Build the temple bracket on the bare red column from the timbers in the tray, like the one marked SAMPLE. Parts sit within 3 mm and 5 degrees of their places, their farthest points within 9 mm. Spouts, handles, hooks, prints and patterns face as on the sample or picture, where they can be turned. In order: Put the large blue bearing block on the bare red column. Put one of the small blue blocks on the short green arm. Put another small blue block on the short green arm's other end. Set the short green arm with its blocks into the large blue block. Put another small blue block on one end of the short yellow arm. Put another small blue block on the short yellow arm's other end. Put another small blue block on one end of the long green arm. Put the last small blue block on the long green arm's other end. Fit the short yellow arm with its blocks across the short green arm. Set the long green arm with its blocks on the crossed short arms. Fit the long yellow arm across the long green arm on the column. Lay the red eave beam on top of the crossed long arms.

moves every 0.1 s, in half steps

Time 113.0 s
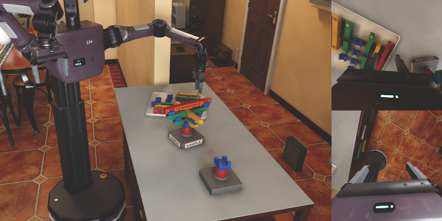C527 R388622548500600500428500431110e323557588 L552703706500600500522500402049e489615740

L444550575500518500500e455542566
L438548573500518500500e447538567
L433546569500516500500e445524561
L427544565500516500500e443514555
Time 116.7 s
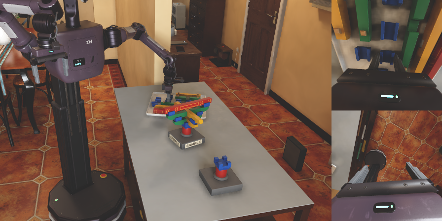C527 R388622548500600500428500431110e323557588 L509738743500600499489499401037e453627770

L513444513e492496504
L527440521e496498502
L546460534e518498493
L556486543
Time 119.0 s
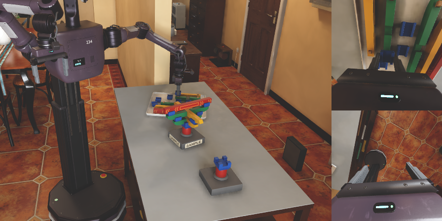C527 R388622548500600500428500431110e323557588 L526729754500600499489499401037e461625767

L500506500
L500508500
L498506500
L498506500
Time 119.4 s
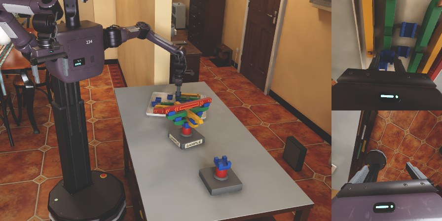C527 R388622548500600500428500431110e323557587 L526731754500600499489500401037e462625766

L500510500
L502512498
L502512498
L502510498
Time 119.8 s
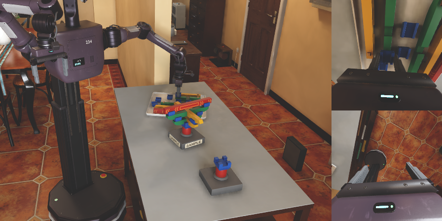C527 R388622548500600500428500431110e323557587 L526732754500600500489500401037e463625766

hold
L502508498500500500500
hold
hold
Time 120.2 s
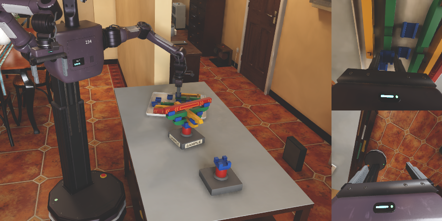C527 R388622548500600500428500431110e324557587 L526732754500600500489500401037e464625765

L500502500500500500511
L498498500e496504502
L496498500e492506504
hold
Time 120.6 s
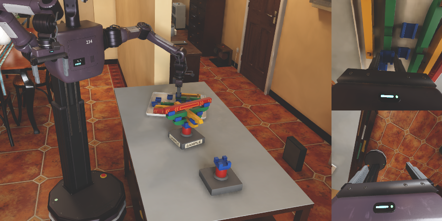C527 R388622548500600500428500431110e323557587 L526732754500600500489500401037e463626766

hold
hold
hold
hold
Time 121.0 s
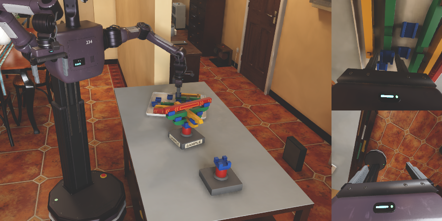C527 R388622548500600500428500431110e323557588 L526732754500600500489500401048e463626766

hold
L496480500
L494462502
L486456503
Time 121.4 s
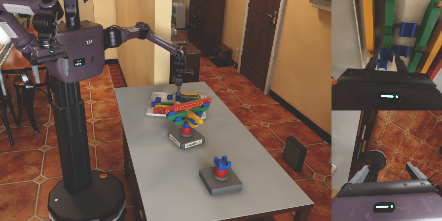C527 R388622548500600500428500431110e323557588 L526728754500600500489500401048e461625767

L476458507
L463476510
L455502512e461506516
L455522512e467510512
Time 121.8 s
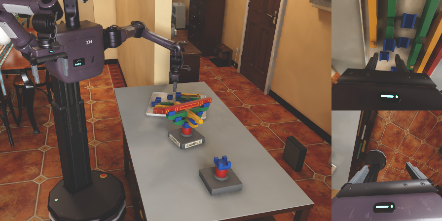C527 R388622548500600500428500431110e323557588 L519724756500600500489500401048e453625771

L459530510e474508509
L470526509
L482518505
L488510503
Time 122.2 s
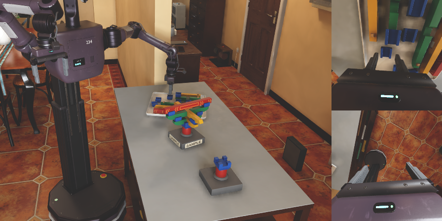C527 R388622548500600500428500431110e323557588 L512729758500600500489500401048e449626772

L492504502
hold
hold
L498514500
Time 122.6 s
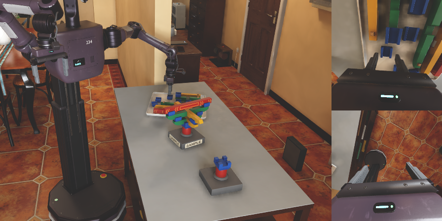C527 R388622548500600500428500431110e323557588 L512730758500600500489500401048e448626772

L498528500
L498530502
L498528502500502498500
L496520500
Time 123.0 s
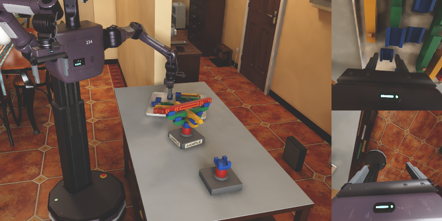C527 R388622548500600500428500431110e323557588 L512737759500600500489500401048e451627771

L496512500500500500460
L498504500500500500460
L498502500500500500460
Le496508500
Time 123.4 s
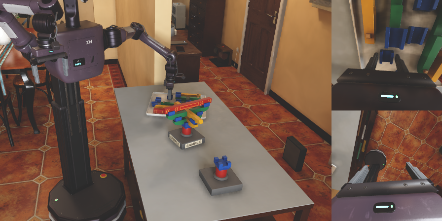C527 R388622548500600500428500431110e323557588 L512739759500600500489500401048e452627771

hold
L498498500500500500462
hold
hold
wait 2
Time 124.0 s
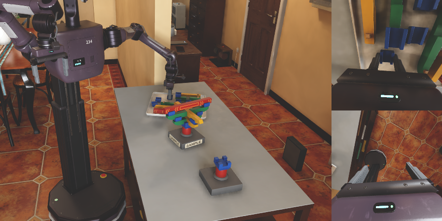C527 R388622548500600500428500431110e323557587 L512739758500600500489500401037e451628771

hold
hold
L498480500
L500460500
L506436498
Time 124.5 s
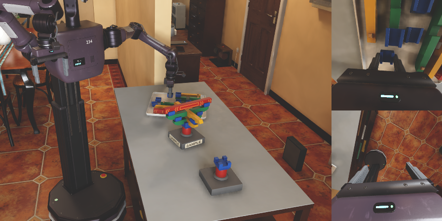C527 R388622548500600500428500431110e323557587 L512733759500600500489500401037e450627772

L522418497e498486502
L544422492e520488493
L567440491500498500500e553476481
L587468486e588466464
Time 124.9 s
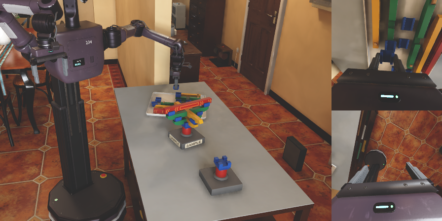C527 R388622548500600500428500431110e324557588 L524718757500600500490500401037e455623770

L599494483500498500500
L601512483
L597524485500498498500
L587530488
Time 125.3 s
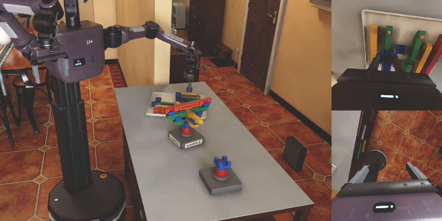C527 R388622548500600500428500431110e323557587 L547723753499600499491499400037e477621756

L575530490
L554524493
L536518496502498498500
L520510499
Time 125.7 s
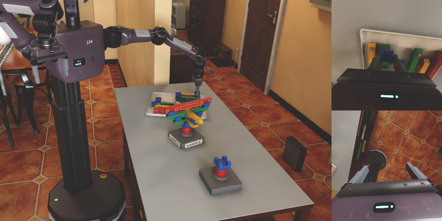C527 R388622548500600500428500431110e323557588 L559728751500600500492500400037e490626739

L508504500
L502500502
L500500500
hold
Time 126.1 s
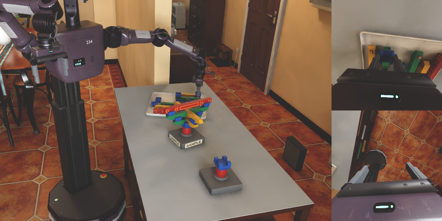C527 R388622548500600500428500431110e323557588 L560729751500600500492500400037e491627736

hold
hold
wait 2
L496498500
L494500500
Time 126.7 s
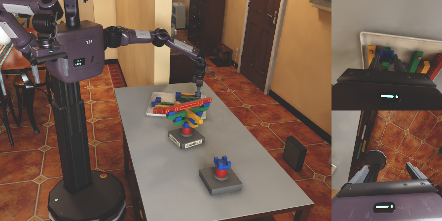C527 R388622548500600500428500431110e323557588 L560729751500600500492500400037e491627736

L494502500
L496504500
L496506500
L496506500
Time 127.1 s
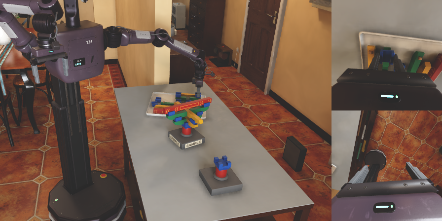C527 R388622548500600500428500431110e323557588 L560731751500600500492500400037e491628736

L494508500
L492510500
L492510500
L492510500
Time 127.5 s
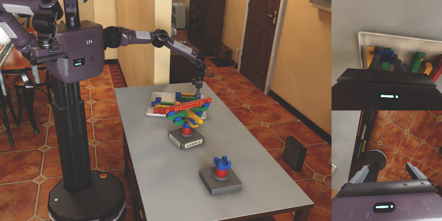C527 R388622548500600500428500431110e323557588 L559732751501600500492500400037e491629736

L492506500500500502500
L492506500
hold
hold
L494502500500500500511
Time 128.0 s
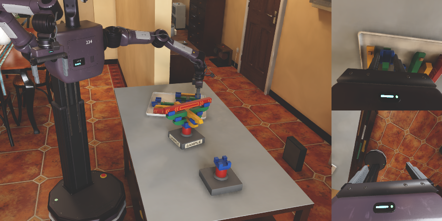C527 R388622548500600500428500431110e323557588 L559732751501600500492500400037e492629735

L496498500
L498498500
hold
hold
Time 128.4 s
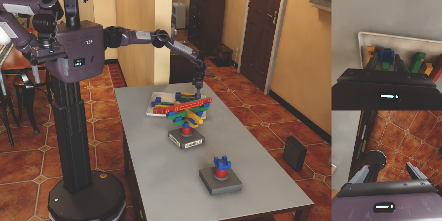C527 R388622548500600500428500431110e323557588 L560732752500600500492500400048e492629735

hold
hold
hold
hold
L496480500
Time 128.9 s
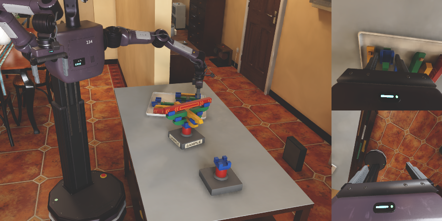C527 R388622548500600500428500431110e323557588 L559732751500600500492500400048e492629735

L492462500500500500485
L472462503
L448472503
L424486506
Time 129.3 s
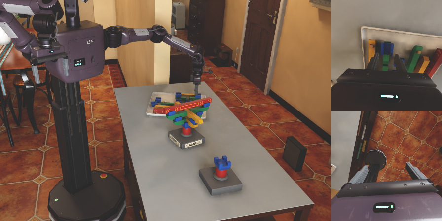C527 R388622548500600500428500431110e323557588 L554726752501600501492501400037e486623746

L414496508498500500500
L428502504
L450504502
L468504500
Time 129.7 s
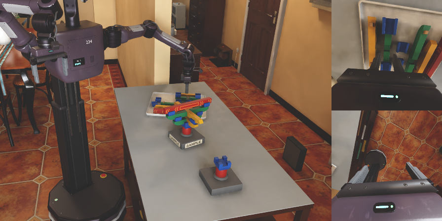C527 R388622548500600500428500431110e323557588 L539726753501600500492500400033e473620759

L482502499
L490500500
L492498502
hold
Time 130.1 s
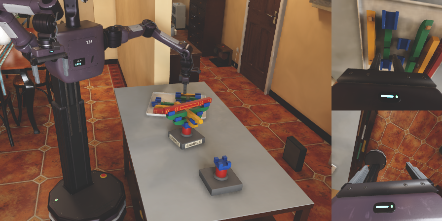C527 R388622548500600500428500431110e323557588 L537726753500600500492500400033e471620760

hold
hold
hold
hold
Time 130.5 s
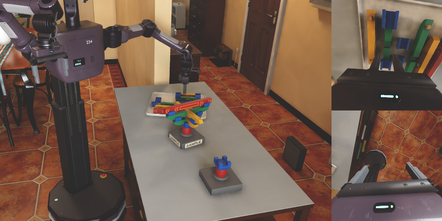C527 R388622548500600500428500431110e323557587 L536726753500600500492500400033e471620760

L496516500
L496536500
L498542500
L498538500
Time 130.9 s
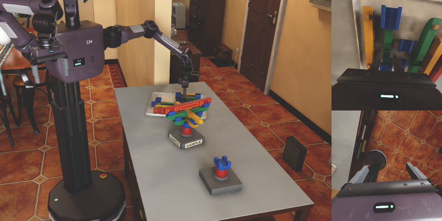C527 R388622548500600500428500431110e323557588 L536734753500600500492500400033e474621758

L498528500500500500500
L496516500500500500467
L496506500500500500500
L496502500
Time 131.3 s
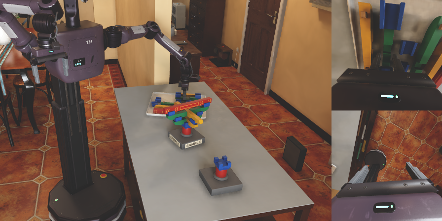C527 R388622548500600500428500431110e323557588 L536738753500600500492500400033e477621756

L498500500
hold
hold
hold
hold
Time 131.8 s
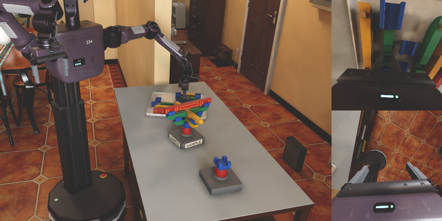C527 R388622548500600500428500431110e323557588 L536738753500600500492500400021e477621756

L500480498
L506460492500502500500
L519442479500506500500
L530428465500512500500
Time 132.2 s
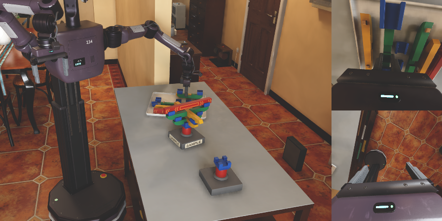C527 R388622548500600500428500431110e323557588 L540729750500600500489500401021e476621757

L542422452500516500500
L549426442500518500500
L551432436500520500500
L549436434500522500500
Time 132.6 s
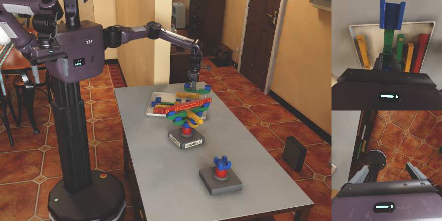C527 R388622548500600500428500431110e323557588 L551713737500600499474499403021e481621752

L547436430500524500500
L544438426502524500500
Re504500498 L536440422500526500500e543484434
L532442417500528500500e537468432
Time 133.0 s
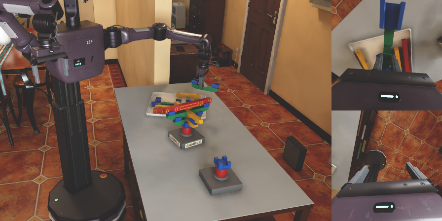C527 R388622548500600500428500431110e323557588 L561700720499600499456499410021e490620739

L528440415500528498500e534458428
L520442413500528498500e527454429
L510444410500528498500e521456433
L502446410500528500500e515456433
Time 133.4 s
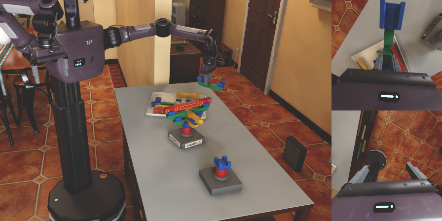C527 R388622548500600500428500431110e323557588 L566688700500600500437500422021e496610725

L490448407500530500500e511460440
L483452407500530500500e505464448
L473456407500530500500e502470454
L467458406498530500500e500468456
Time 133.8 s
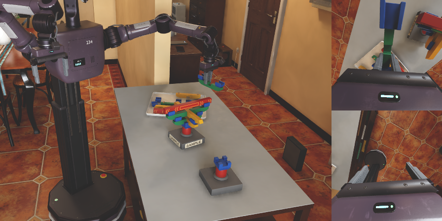C527 R388622548500600500428500431110e323557588 L562678679500600500421500439021e497601715

L456464410498530500500e498468464
L448468411500528500500e496474468
L442474413500528500500e497480470
L438482417498528500500e499484472
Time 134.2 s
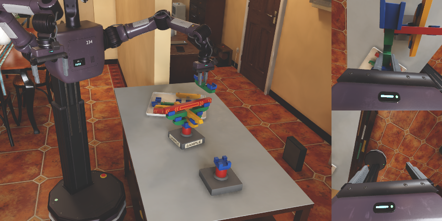C527 R388622548500600500428500431110e323557588 L551672660500600500409500458021e496595709

L436492423498524500500
L439504433500520500500
L456518454500514500500
L475524477498508500500
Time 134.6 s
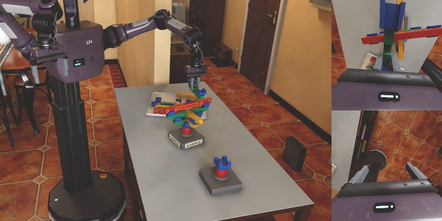C527 R388622548500600500428500431110e323557588 L540674647500600501404500471021e496594705

L488516491
hold
L498498504500500500500
hold
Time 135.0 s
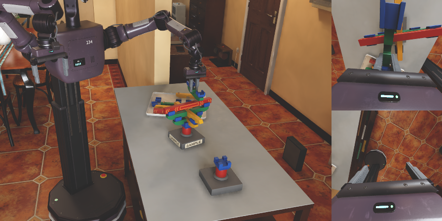C527 R388622548500600500428500431110e323557588 L540676646500600500404500472021e496595706

hold
hold
B502499500
B506497500
B513493500
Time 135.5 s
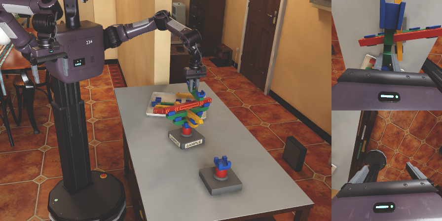C527 R388622547500600500428500431110e323557587 L540676646500600500404500472021e497595704

B520489500
B526486500
B531483500
B536480500
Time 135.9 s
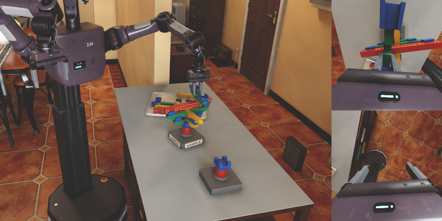C527 R392622535500600500428500431110e327557574 L543676633500600500404500472021e500595692

B541478500
L496496502 B544477500
B545476500
B547475500
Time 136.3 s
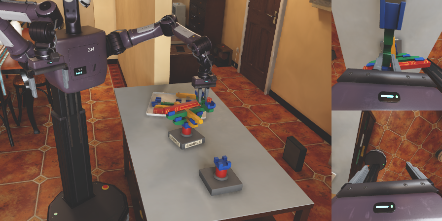C527 R397622514500600500428500431110e332557553 L549676612500600500404500472021e506595671

B548474500
B547474500
B545475500
B543477500
